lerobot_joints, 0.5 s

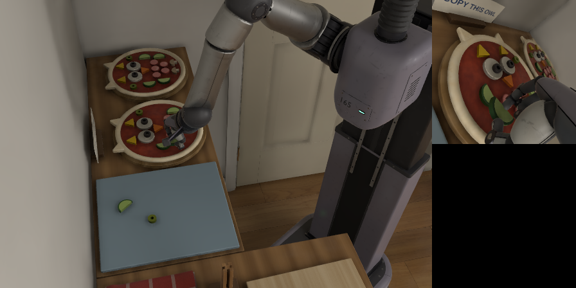R joints 132 5 -13 116 111 34 -27, 391 -341 53, 1 0 -100, -18 -98 0, 8, tips 14 25 90, 15 53 91, 6 37 53, -8 35 47. Torso joints 824. Base. Camera 929 390 987, -48 -50 -72, -73 68 1
{"j1.pos": 131.9, "j2.pos": 5.5, "j3.pos": -12.6, "j4.pos": 116.3, "j5.pos": 111.0, "j6.pos": 33.8, "j7.pos": -27.4, "grip.pos": 10, "thumb_x.pos": 14.3, "thumb_y.pos": 24.7, "thumb_z.pos": 89.9, "index_x.pos": 14.8, "index_y.pos": 52.9, "index_z.pos": 91.4, "middle_x.pos": 5.6, "middle_y.pos": 37.4, "middle_z.pos": 53.1, "ring_x.pos": -8.2, "ring_y.pos": 35.5, "ring_z.pos": 46.9, "t1.pos": 824.1, "forward.pos": 0.0, "left.pos": 0.0, "turn_left.pos": 0.0}

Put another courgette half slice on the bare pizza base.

{"j1.pos": 128.1, "j2.pos": 12.5, "j3.pos": -12.4, "j4.pos": 111.8, "j5.pos": 122.0, "j6.pos": 41.1, "j7.pos": -23.4, "grip.pos": 0, "thumb_x.pos": 14.5, "thumb_y.pos": 29.5, "thumb_z.pos": 88.0, "index_x.pos": 15.8, "index_y.pos": 47.2, "index_z.pos": 89.0, "middle_x.pos": 5.6, "middle_y.pos": 37.5, "middle_z.pos": 53.0, "ring_x.pos": -8.2, "ring_y.pos": 35.5, "ring_z.pos": 46.8, "t1.pos": 824.1, "forward.pos": 0.1, "left.pos": 0.0, "turn_left.pos": 0.0}
